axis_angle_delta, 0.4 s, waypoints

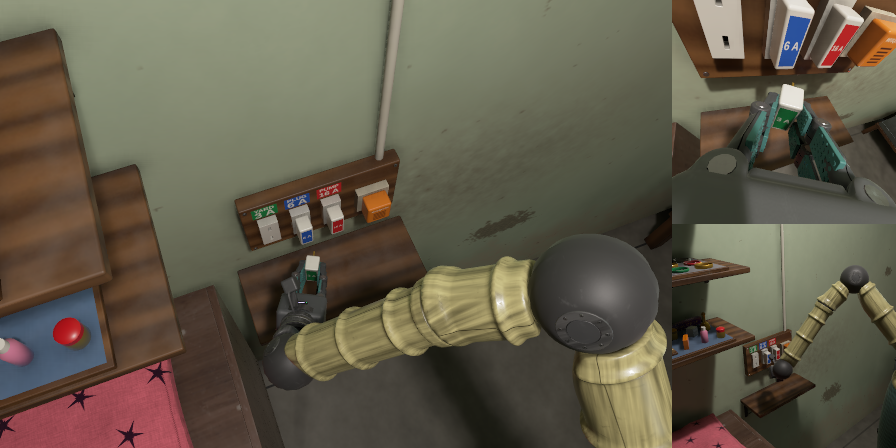R 762 -107 167, 60 -57 -56, -69 -72 0, 25. Base. Camera 427 83 1177, 35 -26 -90, -60 -80 0

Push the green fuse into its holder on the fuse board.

position: 1.5 2.7 3.9; rotation: 0.01 -0.01 1.00 18.0; gripper: 0.0
base: -0.1 0.0 0.0
